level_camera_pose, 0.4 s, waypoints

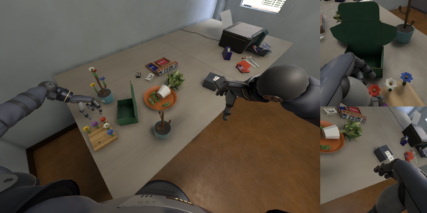R 236 355 290, 0 100 0, 12 0 99, 96, tips 15 -12 123, 21 106 124, 4 106 125, -13 107 122, -28 104 102. L -351 538 367, 30 86 -41, -81 1 -58, 25, tips 15 -19 124, 15 -74 126, 6 -44 75, -10 -41 66, -21 -39 59. Base. Camera 684, 0 79 62, 100 0 0
R559589322500600500512500599096t500500500i500500500m500500500r500500500l500500500 L412635342530586459419501442025t500500500i500500500m500500500r500500500l500500500 B500500500

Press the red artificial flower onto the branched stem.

R559589323 L411652355521587455409501459025
